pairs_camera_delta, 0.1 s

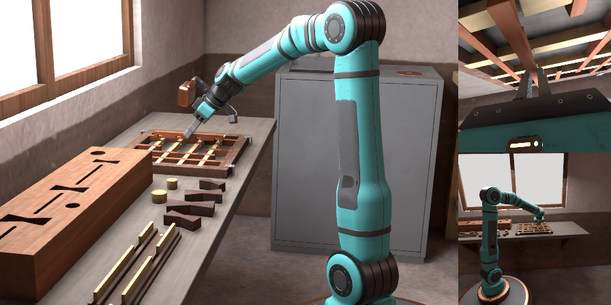R -127 -62 1991, -60 73 32, -18 27 -95, 13. Camera 546, 1 -96 -28

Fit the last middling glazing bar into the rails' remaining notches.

position x=+0 y=+3 z=+0 grip=-13
